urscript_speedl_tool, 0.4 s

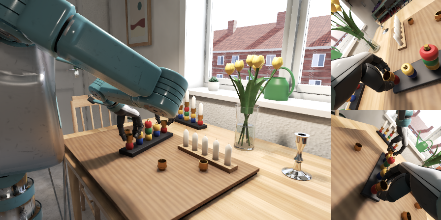R -134 277 766, 1 100 1, 70 -1 72, 31, tips 16 23 124, 24 69 125, 6 68 125. L -7 277 959, -1 100 1, -95 -1 32, 31, tips 14 -24 124, 24 -70 125, 7 -70 126. Base. Camera 374, 0 23 97, 100 0 0

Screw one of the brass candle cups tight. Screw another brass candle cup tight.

speedl(in_tool([-0.001, -0.001, 0.001, 0.00, 0.01, -1.19]), a=5) # right
rq_move(163) # right
set_thumb([0.000, 0.000, 0.000]) # right
set_index([0.000, 0.000, 0.000]) # right
set_middle([0.000, 0.000, 0.000]) # right
speedl(in_tool([0.003, 0.001, 0.001, -0.01, 0.00, -1.21]), a=5) # left
rq_move(162) # left
set_thumb([0.000, 0.000, 0.000]) # left
set_index([0.000, -0.004, 0.000]) # left
set_middle([0.000, 0.000, 0.000]) # left
set_base([0.000, 0.000, 0.000])
